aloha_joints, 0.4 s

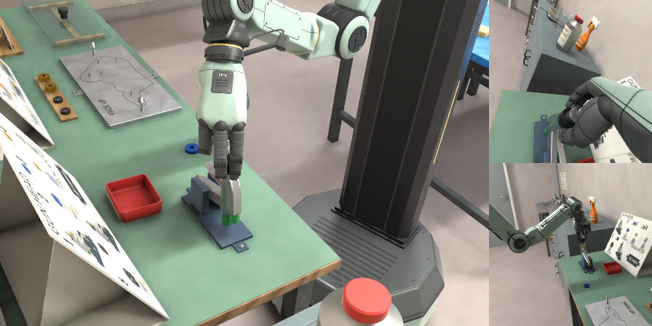R joints 9 26 92 25 -91 -38, 692 8 171, -1 1 -100, 81 58 0, 48, tips 19 22 149, 31 90 150, 9 89 150, -13 49 79. Torso joints 684. Base. Camera 1302 503 747, -64 -48 -60, -63 77 5
[0.152, 0.457, 1.614, 0.438, -1.581, -0.655, 0.42, 0.019, 0.022, 0.149, 0.031, 0.090, 0.150, 0.009, 0.089, 0.150, -0.013, 0.049, 0.079, 0.684, 0.000, 0.000, 0.000]

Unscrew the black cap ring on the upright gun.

[0.026, 0.366, 1.763, 0.021, -1.490, -0.032, 0.42, 0.019, 0.023, 0.149, 0.031, 0.090, 0.150, 0.009, 0.089, 0.150, -0.013, 0.049, 0.079, 0.684, 0.000, 0.000, 0.000]
